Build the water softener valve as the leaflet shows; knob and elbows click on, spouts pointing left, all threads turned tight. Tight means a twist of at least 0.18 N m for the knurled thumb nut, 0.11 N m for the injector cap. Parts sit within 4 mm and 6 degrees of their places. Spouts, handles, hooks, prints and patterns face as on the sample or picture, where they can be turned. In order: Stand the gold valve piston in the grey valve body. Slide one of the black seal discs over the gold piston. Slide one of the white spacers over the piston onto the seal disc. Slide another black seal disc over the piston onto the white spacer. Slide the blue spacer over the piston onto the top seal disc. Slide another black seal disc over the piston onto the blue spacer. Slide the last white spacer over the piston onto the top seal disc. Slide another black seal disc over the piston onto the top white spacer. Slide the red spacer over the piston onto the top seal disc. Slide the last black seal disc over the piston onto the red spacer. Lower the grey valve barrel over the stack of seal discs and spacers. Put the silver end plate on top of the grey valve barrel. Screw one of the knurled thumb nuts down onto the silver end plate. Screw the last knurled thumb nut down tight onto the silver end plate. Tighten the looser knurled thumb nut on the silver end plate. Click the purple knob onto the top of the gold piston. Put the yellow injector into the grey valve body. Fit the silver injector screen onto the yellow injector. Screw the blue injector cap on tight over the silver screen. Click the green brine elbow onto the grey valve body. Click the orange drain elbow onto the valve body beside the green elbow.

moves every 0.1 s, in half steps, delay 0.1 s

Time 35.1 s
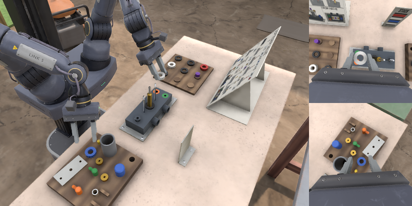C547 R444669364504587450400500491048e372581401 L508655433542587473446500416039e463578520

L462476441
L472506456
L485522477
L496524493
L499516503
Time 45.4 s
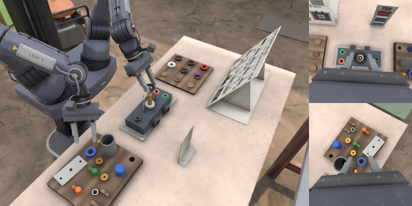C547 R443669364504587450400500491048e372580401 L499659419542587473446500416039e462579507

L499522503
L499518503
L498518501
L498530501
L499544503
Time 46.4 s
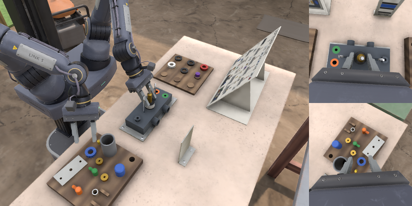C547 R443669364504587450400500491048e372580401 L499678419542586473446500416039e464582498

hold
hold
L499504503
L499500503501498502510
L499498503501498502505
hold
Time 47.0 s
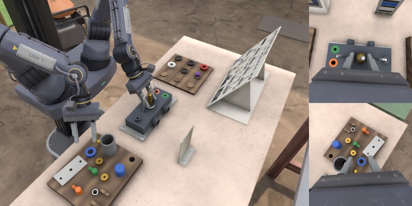C547 R444669364504587450400500491048e373581401 L499679419542586473446500416039e464582497

hold
hold
hold
hold
hold
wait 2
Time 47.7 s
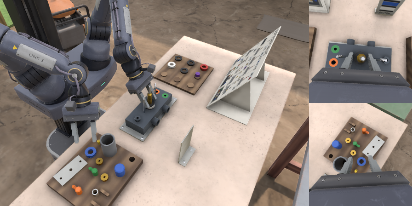C547 R443669364504587450400500491048e372580401 L499679419542587473447500415044e464582497

L497496502
L487486509
L476472518
L473460532
L476456547
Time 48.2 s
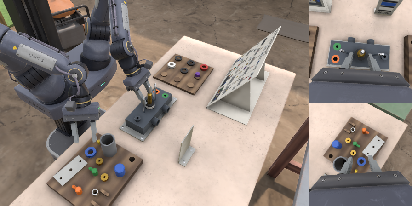C547 R443669364504587450400500491048e372580401 L495675421542587473447500415044e462581500

L500472569500496500500
L529496586500492500510
L549510597500490500500
L553514599500490500500
L553514599500490500500
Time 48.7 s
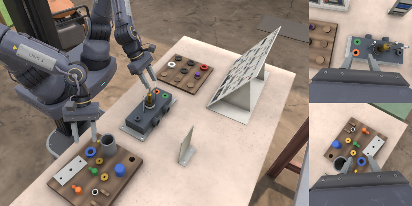C547 R444669364504587450400500491048e372580401 L501672442544587475452499413044e460577517

L553514599502488499500
L551512598500488500500
R498502501 L554514598500490500500
R499516503 L559514595500490500500
R499532506 L568514590500488500500
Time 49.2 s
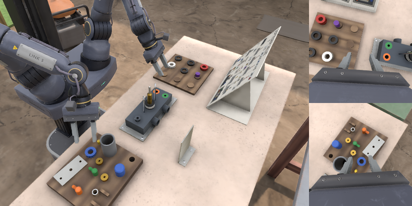C547 R444669364505587450400500491048e372580401 L516676469546587480460499408054e458576532

R499550506 L577512574502490499500
R499562503e528522465 L586510559502490499500
R500562500 L583510544500492500500
R498554501 L573508531500494500500
R497540502 L546512520
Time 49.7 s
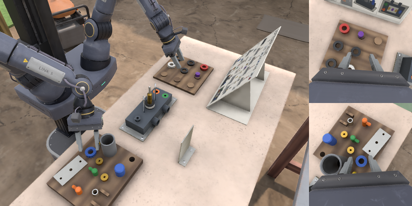C547 R444684364504587450400500491048e378585394 L537680485547587484468500405054e463578534

R497528502 L520518509499498498500
hold
R498502501 L500504500
L498498501
R500498500500500500480
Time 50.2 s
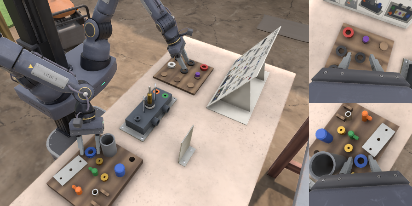C547 R443689365504587450400500491048e382587391 L542683487548586484470499405054e468580532

hold
R498500501
hold
hold
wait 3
R499482503
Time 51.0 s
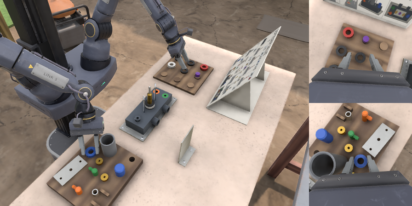C547 R444689365504587450400500491039e382587391 L542683487548586484470499405054e467580532

R501466513500498500500
R509458544500486500500
R520458575500474500500
R530456590500470500500
R540456588500472500500
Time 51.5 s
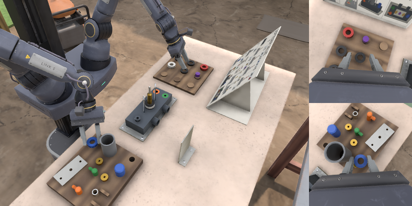C547 R446681373510587451402500481039e378583397 L542683487548586484470499405054e467580533

R552456576500470500500
R561456565500466500500
R571456559500464500500
R580454558500466500500e538510485
R585450557500466500500e546514482
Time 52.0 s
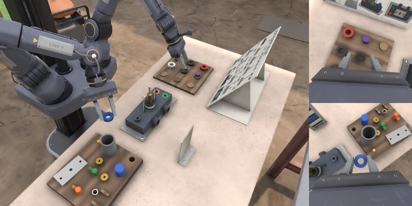C547 R463668395525586456413499450039e384582398 L542683487548586484470499405054e467580532

R585450557500466500500
R584450560502466499500
R583452558502468499500
R579452556499468498500
R575454554499468498500
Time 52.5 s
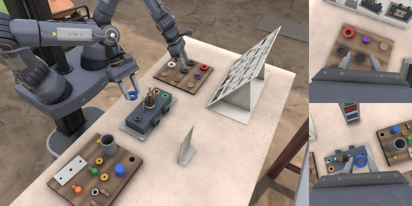C547 R484656409535587465430499428039e395586397 L542683487548586484470499405054e467580532

R558470541499476498500
R540490529502484499500
R520510516502492499500
R506520506
R500516500
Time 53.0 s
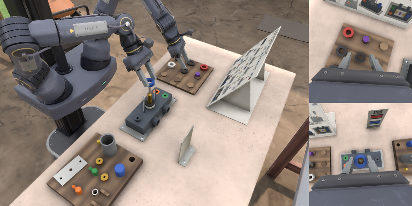C547 R499651419542587473446500416039e406589397 L542683487548586484470499405054e467580532

hold
hold
hold
R496510500
R496524500
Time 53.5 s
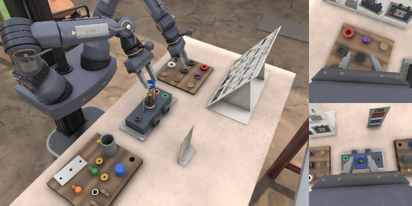C547 R499654419542587473446500416039e407590397 L542683487548586484470499405054e467580532

R496536500
R497540502499498498500e512512490
R497534502
R498524501500500500500
R497518499
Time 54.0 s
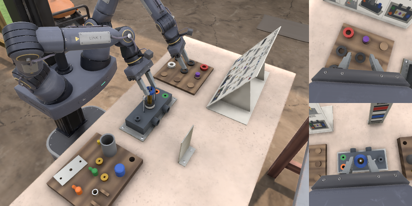C547 R499663419542586473446500416039e409591395 L542683487548586484470499405054e468580532

R497518499
R497524499
R498534501
R498542501
R498544501
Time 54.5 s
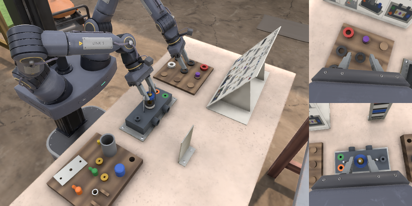C547 R498671419542587473446500416039e411593395 L542683487548586484470499405054e468580532

R496538500
R497524499
R497510499
R498502501
hold
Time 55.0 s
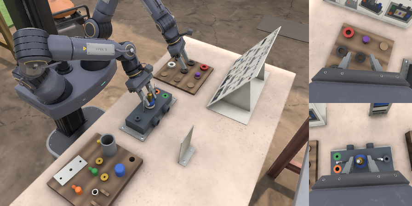C547 R498678419542586473446500416039e414595395 L542683487548586484470499405054e468580532

hold
R498502501500500500510
R498502501500500500506
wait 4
R492490503
R482478509
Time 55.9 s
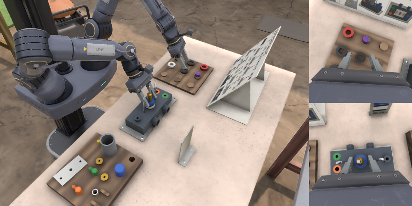C547 R498678419542587473446500416045e415595395 L542683487548586484470499405054e468580532

R469464515
R457454514
R450456504501506502500
R456472488504516507500
R457488471508524512521e473496491
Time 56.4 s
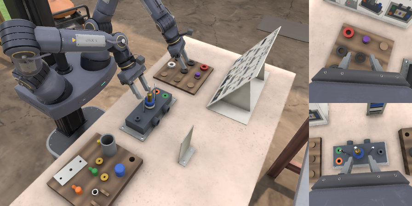C547 R490669422542587472445500417045e406589396 L542683487548586484470499405054e468580532

R453494454510530512500
R447496444512532511500
R445496440512534511500
R445496440512534511500
R447496441512532511500
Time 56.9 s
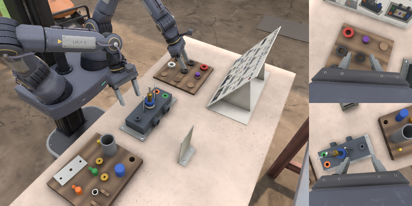C547 R477667409525593472424500435066e396587394 L542683487548586484470499405054e467580533

R450494444513532508500
R451494446514534507500
R454496447514534507500
R462496448514534507500
R473496444516532506500
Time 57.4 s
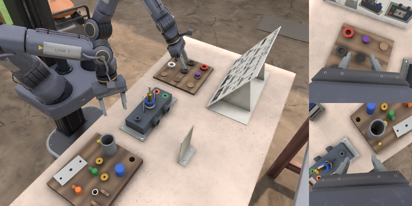C547 R464666394509597479408500461066e385586394 L542683487548586484470499405054e467580533

R480496432517532504500
R485496426517532504500 L499506498
R495494427516532502500e508524468 L499516498
R502496437513530501500 L500524500
R502498448513526501500 L500530500e515506469
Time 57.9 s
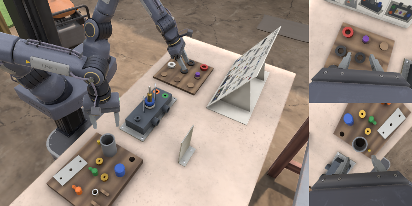C547 R460665376501600493400500490066e383589389 L542684487548586484470499405054e468580531

R503502467508518502500 L500530500e515506469
R501512483503508501500 L499522498
R498514494 L497514502
L497506502503500501500
R498500501 L498500501
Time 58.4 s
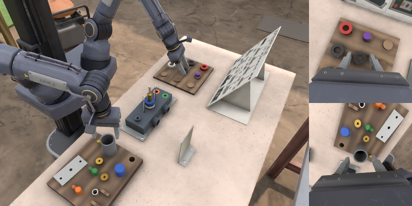C547 R460667368500600500400500504066e386593384 L542691487548587485470500405054e472582525

hold
L498498501499500498473
hold
hold
hold
